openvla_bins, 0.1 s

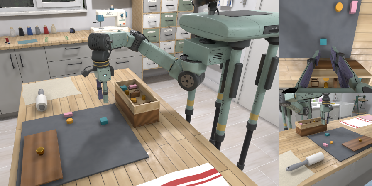R -156 18 962, 1 89 46, -39 -42 82, 32. Base. Camera 585, 0 -89 -45

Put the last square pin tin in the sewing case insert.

127 138 131 128 128 128 68 128 128 128
